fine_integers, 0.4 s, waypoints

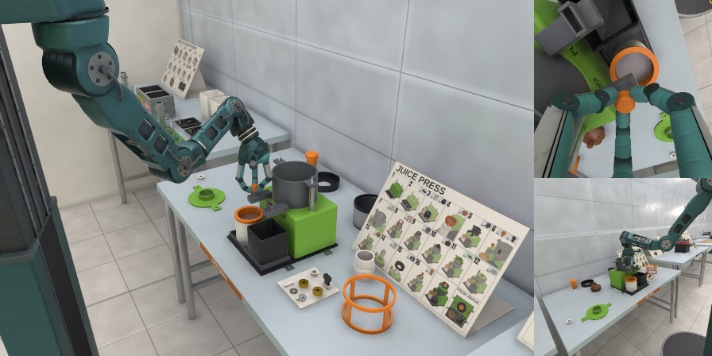R 436 297 199, 0 2 -100, -77 64 1, 17, tips 0 -15 151, 16 9 151, -15 9 151. Base. Camera 269 -895 860, 15 87 -46, 98 -18 -2
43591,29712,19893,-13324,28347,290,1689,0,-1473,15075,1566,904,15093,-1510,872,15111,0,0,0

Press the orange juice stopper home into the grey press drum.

43593,29710,18793,-13345,28376,285,251,0,435,13968,-1037,-598,13370,1284,-225,13328,-3,0,-6
